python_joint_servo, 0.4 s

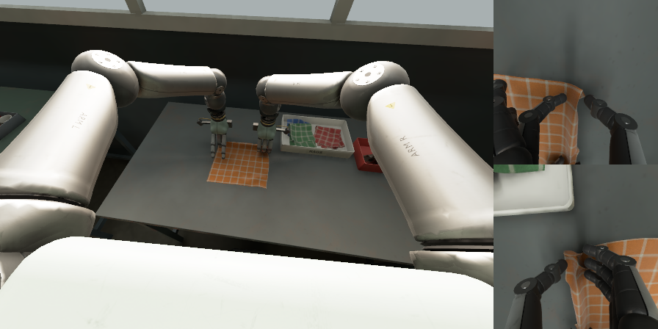R joints 97 -2 -129 58 -59 25 -22, 639 -33 844, 1 0 -100, -100 5 -1, 26, tips 0 -22 145, 23 20 147, 0 21 147, -23 20 147. L joints 97 15 -125 65 -62 19 -40, 650 167 846, 1 0 -100, 100 -4 1, 26, tips 0 22 145, 23 -100 131, 0 -22 147, -23 -98 134. Torso joints 730. Base. Head 5 56. Camera 128 7 1444, 55 5 -83, 9 -100 0
right.servo_j([1.691, -0.039, -2.246, 1.006, -1.025, 0.438, -0.392])
right.gripper.move(0.026)
right.move_thumb(0.000, -0.022, 0.145)
right.move_index(0.023, 0.020, 0.147)
right.move_middle(0.000, 0.021, 0.147)
right.move_ring(-0.023, 0.020, 0.147)
left.servo_j([1.690, 0.269, -2.175, 1.130, -1.077, 0.332, -0.700])
left.gripper.move(0.026)
left.move_thumb(0.000, 0.022, 0.145)
left.move_index(0.023, -0.100, 0.131)
left.move_middle(0.000, -0.022, 0.147)
left.move_ring(-0.023, -0.098, 0.134)
torso.move(0.730)
base.move(0.000, 0.000, 0.000)
head.move(0.086, 0.978)

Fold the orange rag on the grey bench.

right.servo_j([1.678, -0.036, -2.211, 0.980, -1.063, 0.423, -0.428])
right.gripper.move(0.030)
right.move_thumb(0.000, -0.025, 0.145)
right.move_index(0.023, 0.023, 0.147)
right.move_middle(0.000, 0.023, 0.147)
right.move_ring(-0.023, 0.023, 0.147)
left.servo_j([1.693, 0.261, -2.177, 1.112, -1.081, 0.343, -0.708])
left.gripper.move(0.030)
left.move_thumb(0.000, 0.025, 0.145)
left.move_index(0.023, -0.102, 0.129)
left.move_middle(0.000, -0.023, 0.146)
left.move_ring(-0.023, -0.103, 0.129)
torso.move(0.727)
